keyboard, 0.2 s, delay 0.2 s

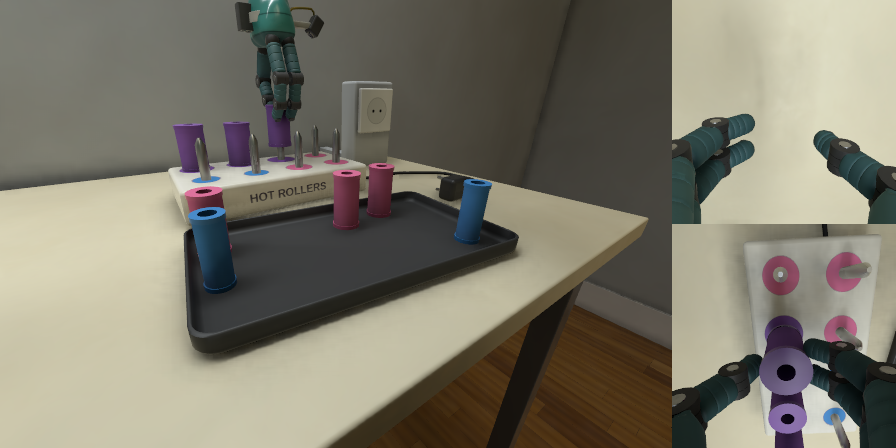R -93 19 491, 1 100 -1, 55 -1 -84, 30, tips 0 -24 145, 12 23 147, -12 24 147. L -421 -6 62, 2 100 1, -54 0 84, 46, tips 0 32 146, 12 -31 147, -12 -31 147. Base. Head -33 24. Camera 943, 0 41 91, 100 0 0

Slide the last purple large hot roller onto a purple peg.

R> f5 x15
